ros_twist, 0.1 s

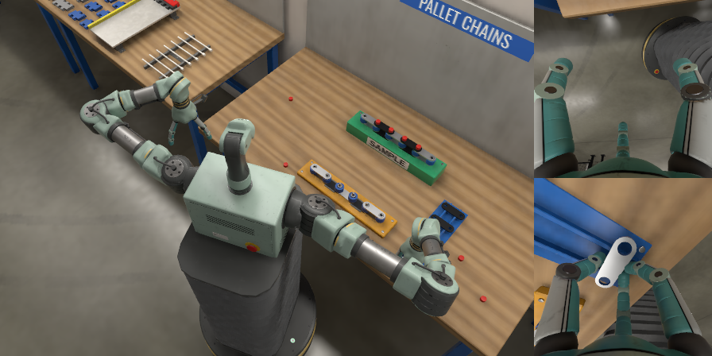R 156 -532 844, 0 0 -100, -91 41 0, 22, tips 0 -37 151, 8 6 147, -8 6 147. L 331 360 1009, 0 0 -100, 0 -100 0, 142, tips 0 82 147, 71 -41 147, -71 -41 147. Base. Camera -574 -346 2294, 51 23 -83, 35 -94 -4

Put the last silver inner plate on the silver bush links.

right_twist: {linear: {x: 0.000, y: 0.000, z: 0.000}, angular: {x: 0.00, y: 0.00, z: 0.00}}
right_gripper: {position: 0.007}
right_thumb: {thumb_x: 0.000, thumb_y: 0.000, thumb_z: 0.000}
right_index: {index_x: 0.000, index_y: 0.000, index_z: 0.000}
right_middle: {middle_x: -0.010, middle_y: -0.003, middle_z: -0.001}
left_twist: {linear: {x: 0.000, y: 0.000, z: 0.000}, angular: {x: 0.00, y: 0.00, z: 0.00}}
left_gripper: {position: 0.142}
left_thumb: {thumb_x: 0.000, thumb_y: 0.000, thumb_z: 0.000}
left_index: {index_x: 0.000, index_y: 0.000, index_z: 0.000}
left_middle: {middle_x: 0.000, middle_y: 0.000, middle_z: 0.000}
cmd_vel: {linear: {x: 0.000, y: 0.000}, angular: {z: 0.00}}
